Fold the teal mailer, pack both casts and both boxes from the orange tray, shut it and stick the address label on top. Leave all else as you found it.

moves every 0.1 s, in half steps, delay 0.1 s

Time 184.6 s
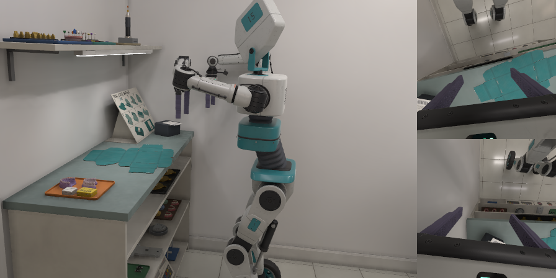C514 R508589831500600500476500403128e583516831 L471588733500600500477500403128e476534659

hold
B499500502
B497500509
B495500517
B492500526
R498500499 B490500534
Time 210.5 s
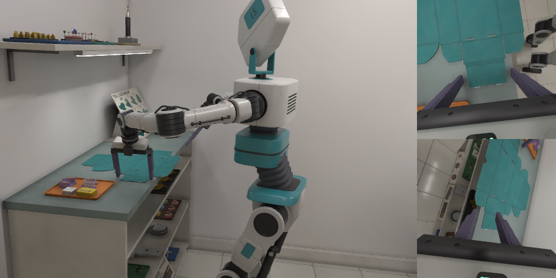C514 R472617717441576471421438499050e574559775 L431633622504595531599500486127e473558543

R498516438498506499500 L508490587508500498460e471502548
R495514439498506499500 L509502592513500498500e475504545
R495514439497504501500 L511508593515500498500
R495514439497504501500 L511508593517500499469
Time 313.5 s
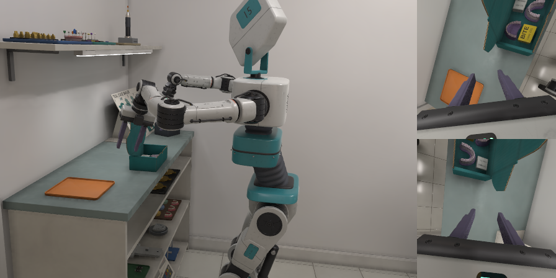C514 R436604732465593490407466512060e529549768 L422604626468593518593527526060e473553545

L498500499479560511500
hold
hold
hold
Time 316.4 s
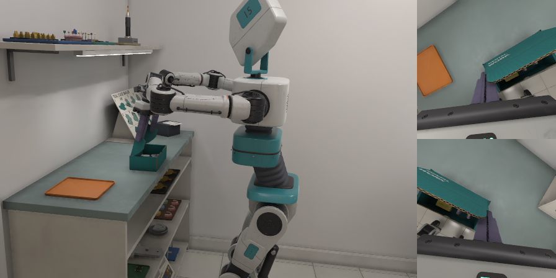C514 R436603704475597503476491597002e510544752 L430602652475597503546510588002e463547578

R505506491490546513500 L509508508515456509500
R512510496498518522500 L512512503509482520500
R519514500502504532500e535506538 L517516499506494532500
R522520499506502541500 L521522496504500540500
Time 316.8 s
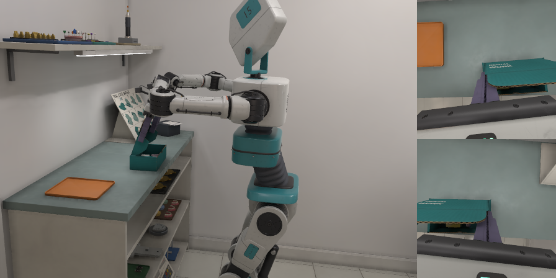C514 R437604702467594504521503598002e512545755 L431603655467594503503497600002e463549578

R522526499507500546500 L522528495504502547500
R522530499509498550500 L522532495505502550500
R519532500510496548500e515526514 L521534496502502550500e498522522
R513528501509498543522e519552511 L518532497501502545500e498506534
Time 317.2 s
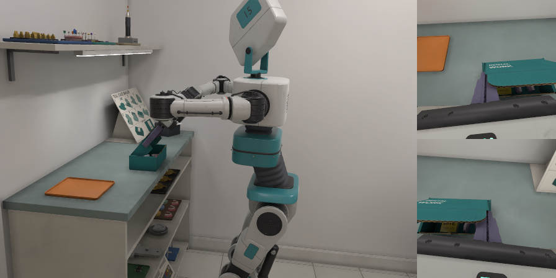C514 R443609701434575508518506598002e521551763 L436609654434575508505494600002e463553576

R507514500505498526500 L511522497501502526500e498498529
L503510499500502507500
hold
R504496498
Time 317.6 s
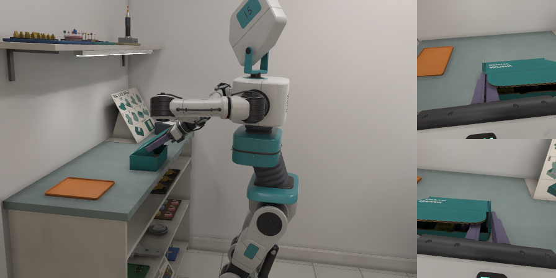C514 R445613701419558509516506599024e524559764 L439612654419558510508494600002e463554581

R534480495
R560464501503500495500
R546478544517500473500
R519498589530498450500e523434516 Le499498497
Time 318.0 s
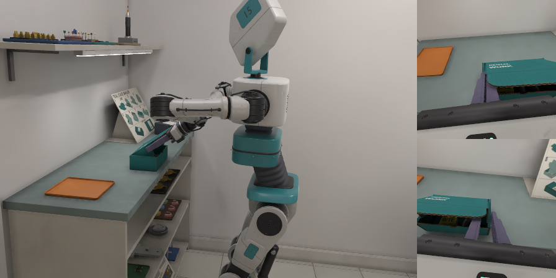C514 R452609701420559510515505599024e525557766 L439612654419558510508494599002e463554581

R506484586533488443500
R507456558528478442500
R506424520522468445500
R505408489512458449540
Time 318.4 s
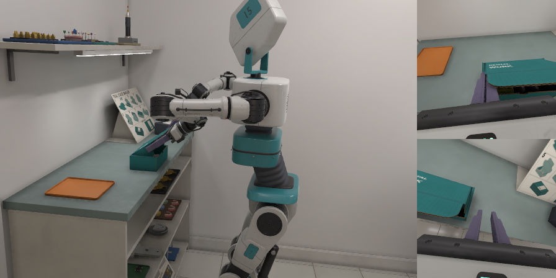C514 R455604717447582520503478598024e529543768 L439612654419558510508494599002e463553581

R494424456507448458540
R478452433503442464540
R467478416502440471540
R463494407499444478534
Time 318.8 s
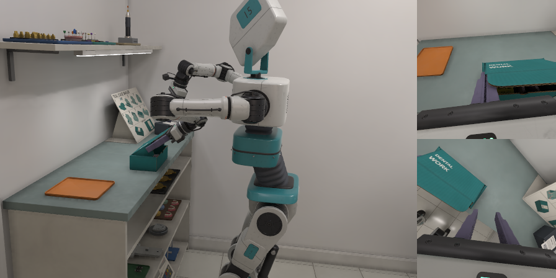C514 R453588709470595511460477589058e521532760 L439612654419558510508494599002e463554581

R469510397498462487500
R479520400499480495500
R489516437
R496506479
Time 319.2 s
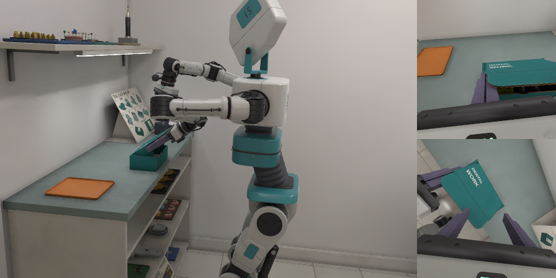C514 R447589688480598503433484573092e507532744 L439612654419558510508494599002e463553581

hold
hold
R498516503e502500504 L498504499498500499511
R499530506 L498504499498500499522
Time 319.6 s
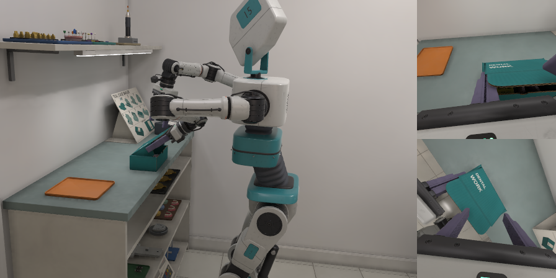C514 R446590685479598502433484573092e505532743 L439612654419558510508494599002e463553581

R500524507
hold
R499502502
L504496500
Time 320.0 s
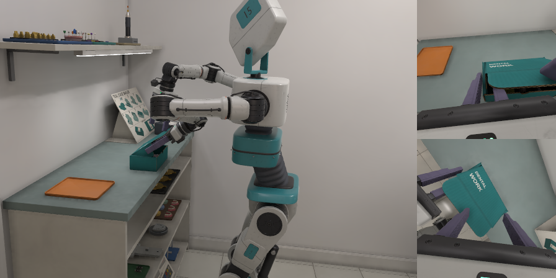C514 R446594686479598502433485573092e506534744 L439613654420559510508495600024e463554581

L533478499e498480515
Re500500500 L558462493498504499500e499472513
L536474468495526497500e507468439
L498498442490548494500e523458348
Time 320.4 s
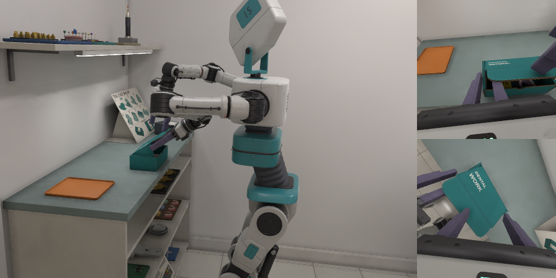C514 R446594686480598502433485573092e506533744 L446609653420559511510495599024e463550583

L477512437488562493500
L476516450486568492540
L478520468485570491540
L477520479487572490540
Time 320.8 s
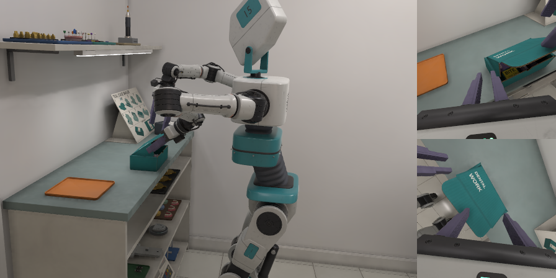C514 R446594686479598502433484573092e506533744 L443610642433565537550502587024e473543547

L480516490491562492540e549462446
L483510497494546494540e521456489
L488512500493536496540e502450515
L491512499493534496540e495450523
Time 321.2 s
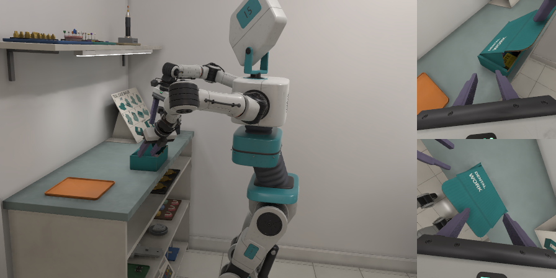C514 R446594686479598502433484573092e506534744 L439614639458571556583504556060e484536534

L491512499492532498540e490460529
L490512505494530499540e486486522
L489514510494528499540
L494516510495528497524
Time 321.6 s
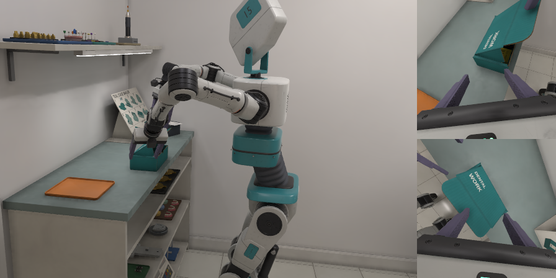C514 R446594686479598502433484573092e506533744 L437616639472575560593504537095e482528539

L497514510493530496500e484556500
L493520512491540495500e475564515
L487530518490556494500
L491524518491550495500
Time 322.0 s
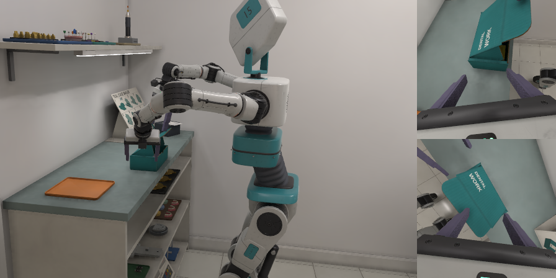C514 R446594686479598502433484573092e506533744 L435620641491579561599502511118e477540540

L498510511497524498500
hold
hold
hold
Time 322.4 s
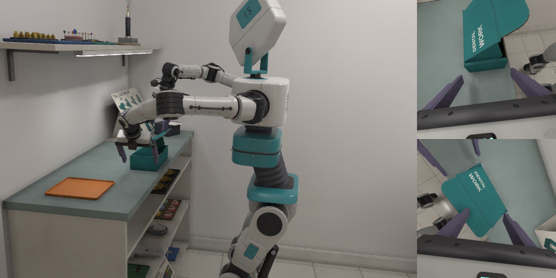C514 R446594686479598502433484573092e506534744 L434623644507581558599499488128e472546547

hold
L501502505
R503498499502500508500 L507520530500502500500
R504494500502500515500 L512538557
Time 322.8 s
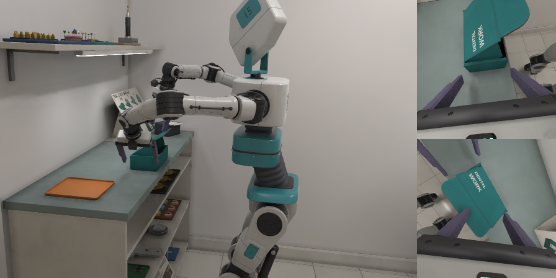C514 R446594686479598502433484573091e506534744 L434623644507581558599500489128e472545548

R506494501501500517500 L512540568
R506494501502500515500 L507532561
R504496500501500510500 L504516535
L500504512
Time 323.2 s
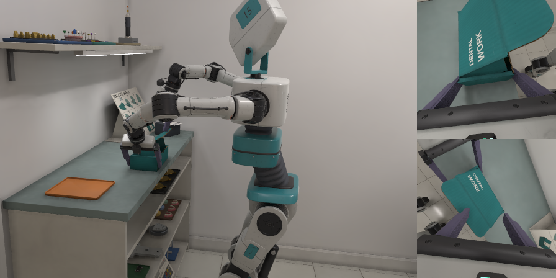C514 R447593686468595504436475573092e509532747 L436631657508581558599499487128e467549558

L500500500502500501500
R500500500 L500500500502500501482
hold
hold
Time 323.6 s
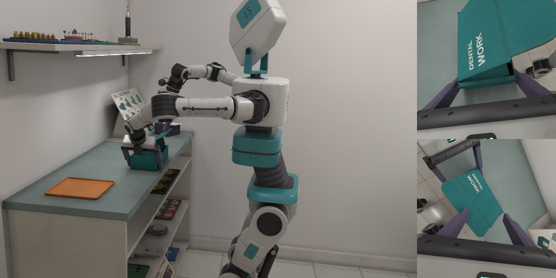C514 R447592686466594504436474573092e509532748 L436632658507581559599500488128e467550559

hold
R504500500502500501500
R520500498502500508500
R535500496502500515500
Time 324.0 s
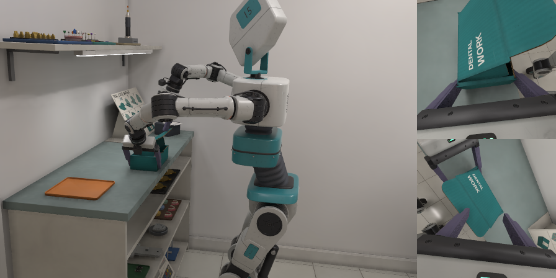C514 R447592686466594504436474573091e509532748 L436632658507581559599500488120e467549559

R532500498503500525500
R520502498504500533500
R513506498504500535500
R511510497505500534500
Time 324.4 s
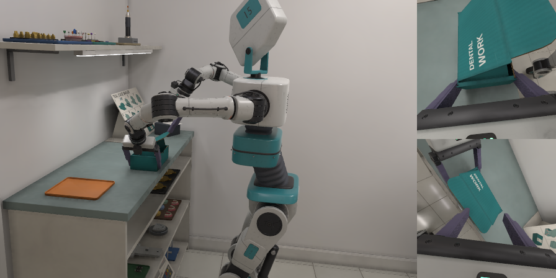C514 R453592686449586506443461572091e513532752 L436632658507581559599500487120e467550559

R508518498503500523500
R505528499502500513500
R497534501
R490536501e492514498
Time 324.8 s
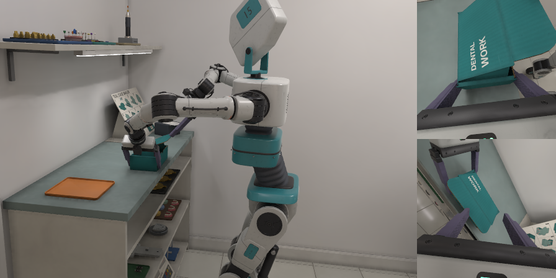C514 R456595685435575508450450571092e513535753 L436632658507581559599499488120e467550559

R482536503
R475532503
R469530505
R462524505500502504500
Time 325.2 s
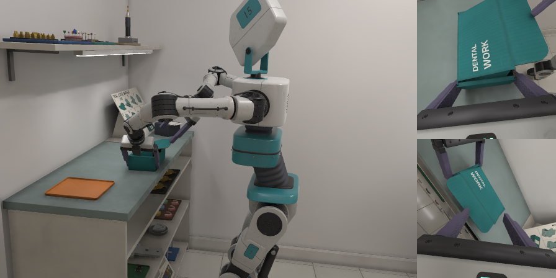C514 R455603685435576507449450570092e512538753 L434632658505581559600499492120e467549559

R455518505498504499500
R452512506497506493500
R454510507498506487500
R474522505499504478500
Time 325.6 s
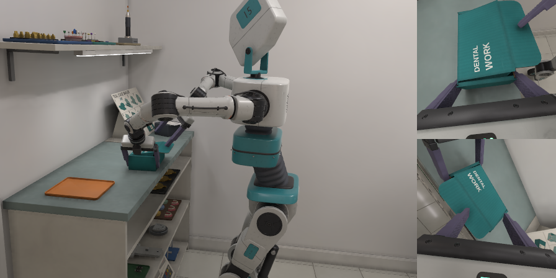C514 R449607686440580506446454571092e511540753 L436632658506581558600500490120e467549559

R481522505498502473500
R486522503495500469500
R495522501496500467500
R503520499497500470500
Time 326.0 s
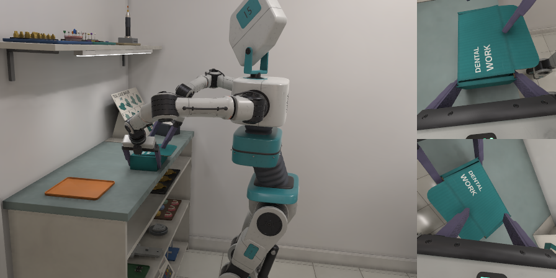C514 R445612687458591505438468572092e508541749 L436632658507581559599500489120e467549559

R508516498497500475500
R510514499497500477500
R511514502499492478500
R511514502500486481500
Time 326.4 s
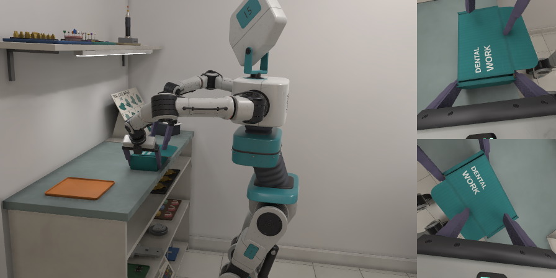C514 R446615687477597502434482573091e505543745 L436632658507581559599500488120e467549559

R508510502500490488500
hold
hold
hold
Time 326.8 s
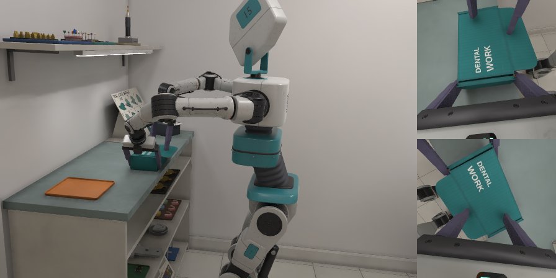C514 R448618687488599501427491568092e504544744 L436632658507581559599500487120e467550559

R504510505501490491500
R508518507500482484500
R508522507501482487500
R508524510502484489500
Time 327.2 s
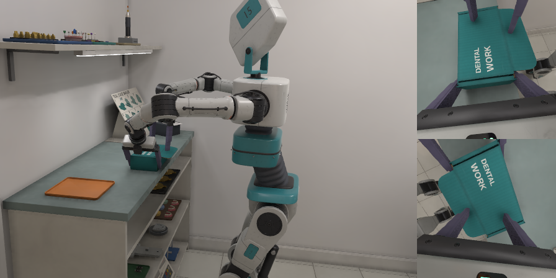C514 R448619687494600500422496563091e503545743 L436632658507581559599500487120e467550559

R508524510
hold
hold
L497498501499500502510
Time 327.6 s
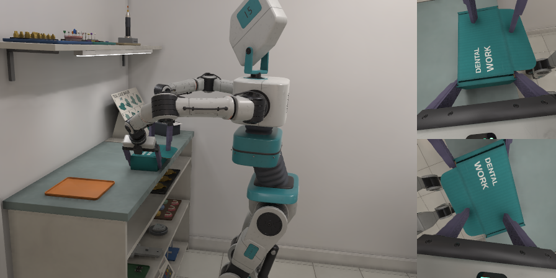C514 R449619687497600499418498558091e502546742 L437632658507581559599499488120e467550559

hold
hold
hold
L500502496503500499500
L500504481515500498500
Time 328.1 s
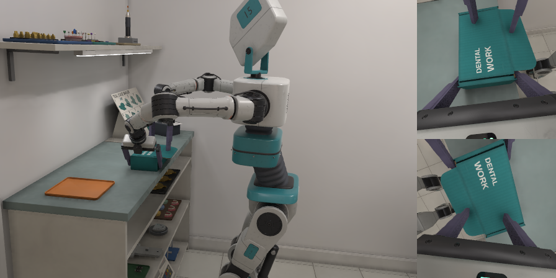C514 R449619687497600499418498557091e502546742 L436631658507581558599500488128e467549559

L497506466527500498500
L497504470520500498500
hold
hold
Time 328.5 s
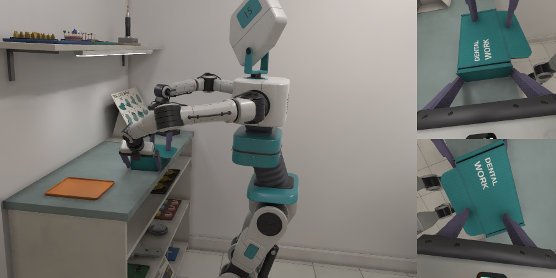C514 R449619687497600499418498557091e503546742 L436632653508573568599501488128e471556549

L499504502500500500482
hold
hold
L499500502
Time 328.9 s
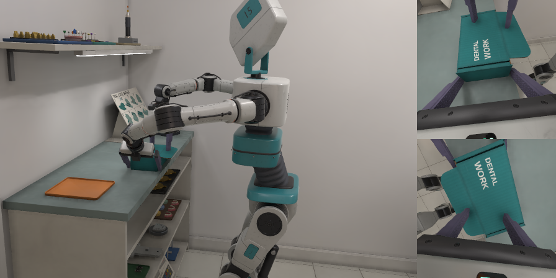C514 R449619687497600499418498557091e503546742 L436632653508572569599501488128e472557549

R505522508
hold
R505518508502502497500
R509506505502512501500e504490505
R518492501501522505500
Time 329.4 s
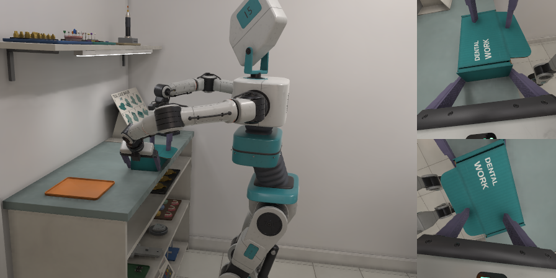C514 R449619687497600499419498558092e502546742 L436632653508572569599501488120e472557549

R533490492500528507500
R540492484501526510500
R527502486502516513500
R509508494501506517500
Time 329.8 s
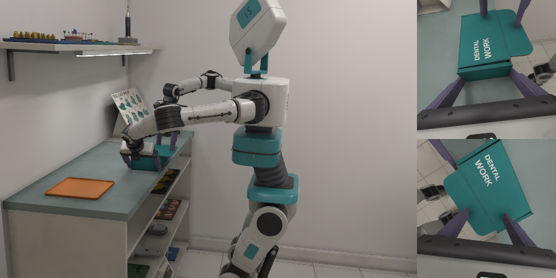C514 R456618686490599501431492572092e505543746 L436632653508572569599501488120e472557549

R501512498501500517500
R500512500501500517500
R499510502503500518500
R497508501502500520500
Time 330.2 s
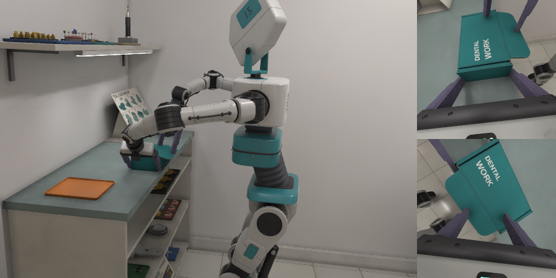C514 R456620685476597502434482573091e507542748 L436632653508572569599501488119e472557549

R497510501503500518500
R496512502505500519500
R493514503506500525500
R491514504506500532500
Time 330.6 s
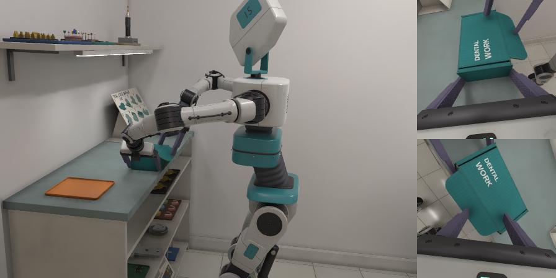C514 R456620685461592504437471572092e509543751 L436632653508572569599501488119e472557549

R488512504505500534500
R486512503506502532500
R484508504506502525500
R484504504505502519500
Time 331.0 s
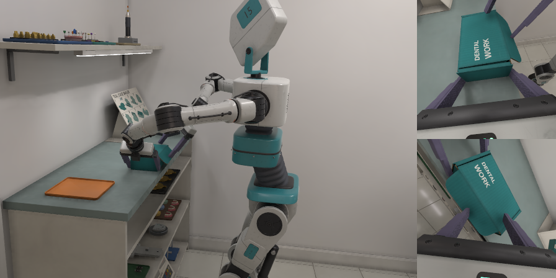C514 R454621685440580506446455571091e510546752 L436632653507572569599501488120e472557549

R484496504e494496494
R484484504504502500500
R481470505503502495500
R482460503501502494500
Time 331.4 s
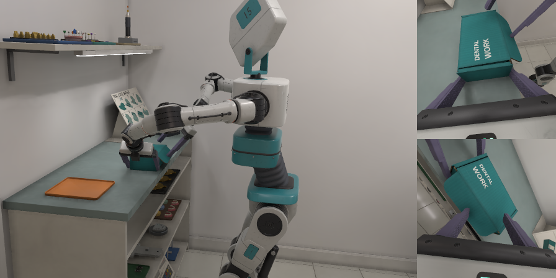C514 R453618686437578506448452570092e510545752 L435632653506572570600501490120e472557549

R482458503500502493500
R479462504500502493500
R479468504500502493500
R480474502500500493500
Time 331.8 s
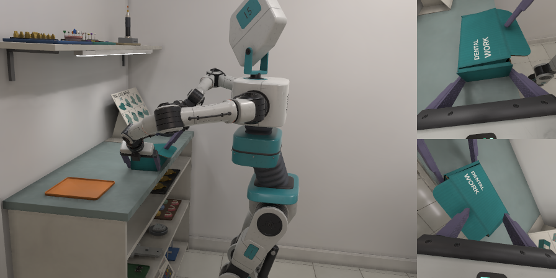C514 R449610686442581506445456571092e511540752 L436632653507572569599501489119e472557549

R487486502
hold
hold
hold
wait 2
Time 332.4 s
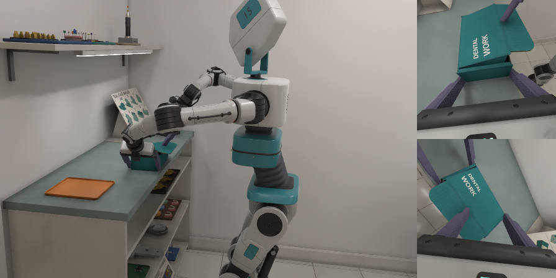C514 R447607686445583506444458571092e511538751 L436632653508572569599501488119e472557549

hold
R502494497502490492536
R505488491505478484500 L501500498
R507484488506472483500
R509486489506472483500
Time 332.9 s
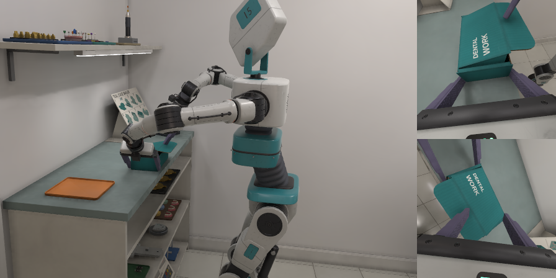C514 R448606685451587502434461564100e511537752 L436632653508572569599501488119e472557549

R509490489504472482500e500484496
R508496486504472482500
R509504485504472482500
R511512486504472482500
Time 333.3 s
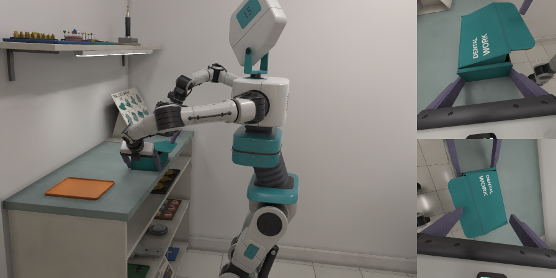C514 R450604683463593497417469546128e511534751 L436632653508572569599501488119e472557549

R511514486504472482500
R511516486507472481500
R511516486506472483500
R510520487504474482500
